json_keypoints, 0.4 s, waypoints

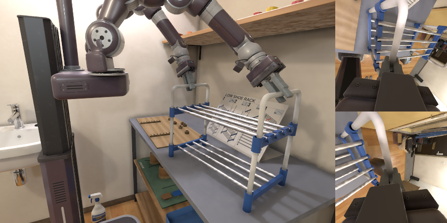R 517 -497 357, 10 -72 -69, 13 -68 72, 14. L 439 -93 335, 6 -47 -88, 16 -86 47, 14. Base. Camera -12 -841 446, 39 88 -26, 92 -40 2
{"right": {"points": [505.0, -411.1, 440.1, 514.4, -485.5, 344.9, 518.8, -508.4, 369.3]}, "left": {"points": [431.2, -36.7, 441.1, 441.5, -107.9, 343.5, 436.0, -78.6, 327.5]}, "base": [0.0, 0.0, 0.000]}

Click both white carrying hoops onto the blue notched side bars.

{"right": {"points": [505.2, -414.2, 428.2, 514.3, -491.2, 336.0, 517.1, -505.4, 350.4]}, "left": {"points": [432.0, -38.4, 449.6, 439.8, -101.8, 347.5, 436.3, -83.9, 338.2]}, "base": [0.4, 0.3, -0.001]}
